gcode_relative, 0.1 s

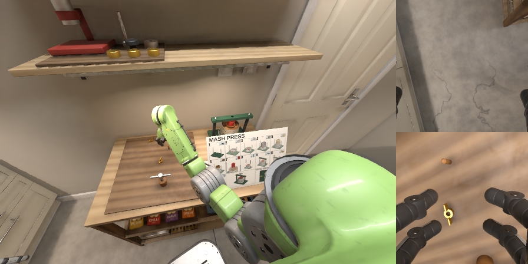R 610 -122 996, 27 -1 -96, -69 -71 -18, 46, tips 19 -31 147, 18 31 147, -18 30 147, -18 -31 146. L 421 540 956, 27 6 -96, -49 -85 -19, 126, tips 18 74 147, 18 -74 147, -18 -74 147, -18 74 147. Base. Head -28 44. Camera 106 -37 1559, 63 -34 -70, -47 -88 0

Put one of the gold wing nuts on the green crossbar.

T1 G91 G1 X0.8 Y19.2 Z-15.6 A-0.3 B3.5 C3.3 S45.7
T2 G91 G1 X-0.1 Y0.3 Z-0.1
